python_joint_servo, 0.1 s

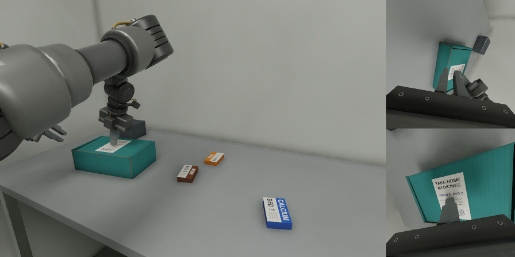R joints 104 15 -116 78 -50 18 -12, 648 -82 96, 15 32 -94, -13 -93 -34, 0. L joints 123 -8 -117 126 -71 -28 126, 506 12 163, 70 -9 -70, 70 -10 71, 13. Torso joints 636. Base. Camera -132 -576 403, 93 23 -29, 23 -97 -4
right.servo_j([1.823, 0.268, -2.023, 1.357, -0.866, 0.313, -0.213])
right.gripper.move(0.000)
left.servo_j([2.147, -0.137, -2.046, 2.194, -1.247, -0.491, 2.191])
left.gripper.move(0.013)
torso.move(0.636)
base.move(0.000, 0.000, 0.000)

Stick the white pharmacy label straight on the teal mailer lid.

right.servo_j([1.850, 0.292, -1.998, 1.435, -0.889, 0.290, -0.172])
left.servo_j([2.148, -0.137, -2.045, 2.194, -1.247, -0.489, 2.192])
